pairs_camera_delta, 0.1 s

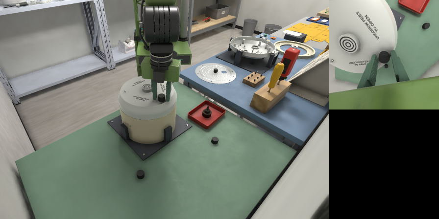R -10 -35 660, -1 76 65, 98 13 -14, 33. Base. Camera 585, 0 -75 -66

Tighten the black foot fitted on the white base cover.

position x=+0 y=+0 z=+0 rotation rx=+0.0 ry=-0.1 rz=-0.1 | base forward=+0 left=+0 turn_left=+0.0
